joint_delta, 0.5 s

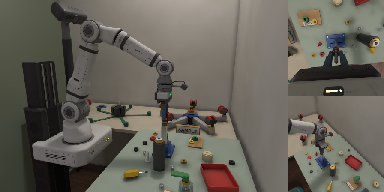R joints -4 14 108 0 59 4, 523 29 175, -1 0 -100, 0 -100 0, 22. Torso joints 409. Camera 704 -822 465, -30 93 -22, 95 31 -1

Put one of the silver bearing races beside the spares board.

R500476459500564500478
